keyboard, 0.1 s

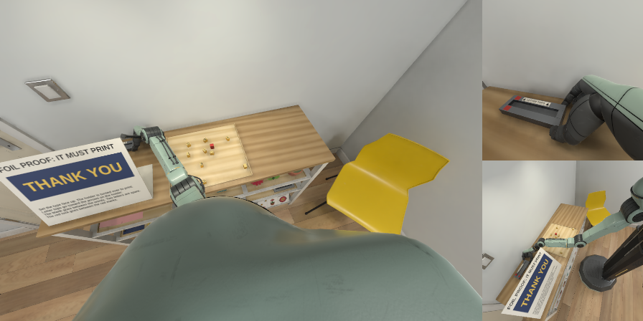R -582 720 547, -62 76 -17, -29 -2 96, 31, tips 22 21 149, 20 90 150, 8 52 77, -13 50 69. Base. Camera 739, 0 85 52, 100 0 0

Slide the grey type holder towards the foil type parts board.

> d13 w2 l1 x15
